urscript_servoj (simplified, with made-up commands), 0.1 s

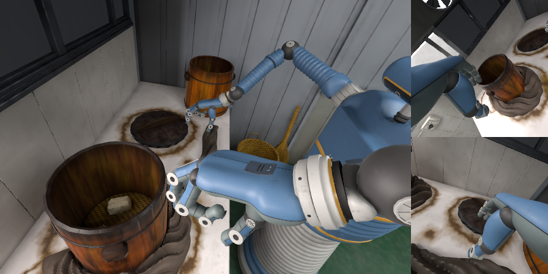R joints 114 58 35 105 -155 -27 111, 751 -414 154, 21 22 -95, 97 -19 17, 120, tips 26 2 198, 42 148 200, 11 148 200, -19 65 107. L joints 171 54 20 103 -60 -41 -7, 681 449 588, 26 9 -96, -86 48 -19, 90, tips 26 -17 198, 41 -132 199, 11 -133 200, -18 -65 107. Torso joints 340. Camera 715 664 981, -2 -76 -65, -99 -9 13
right: servoj([1.9956, 1.0161, 0.6024, 1.8343, -2.7067, -0.4714, 1.9418])
right: rq_move(55)
right: set_thumb([0.026, 0.002, 0.198])
right: set_index([0.042, 0.148, 0.200])
right: set_middle([0.011, 0.148, 0.200])
right: set_ring([-0.019, 0.065, 0.107])
left: servoj([2.9820, 0.9463, 0.3545, 1.7910, -1.0473, -0.7125, -0.1260])
left: rq_move(106)
left: set_thumb([0.026, -0.017, 0.198])
left: set_index([0.041, -0.132, 0.199])
left: set_middle([0.011, -0.133, 0.200])
left: set_ring([-0.018, -0.065, 0.107])
set_torso([0.340])

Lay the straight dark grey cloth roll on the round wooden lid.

right: servoj([2.0136, 1.1121, 0.5870, 1.9394, -2.6703, -0.4356, 1.7601])
left: servoj([2.9818, 0.9446, 0.3534, 1.7912, -1.0492, -0.7115, -0.1242])
